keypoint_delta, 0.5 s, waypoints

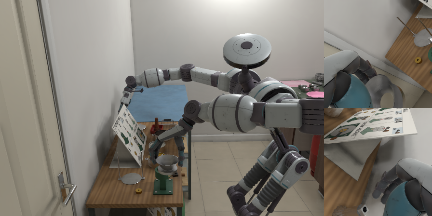R -327 737 1992, -33 94 5, -16 0 -99, 38, tips 21 29 153, 34 87 154, 9 87 155. L 6 618 1060, -8 95 -30, 96 -1 -28, 90, tips 22 -4 154, 30 -114 154, 6 -114 154. Base. Camera 1683, -1 33 94, 100 3 0

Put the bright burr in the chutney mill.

R506580499498499495501499504t500499500i500499500m500501500 L500499500486501505515501496t500486501i499510501m500503500 B500500500
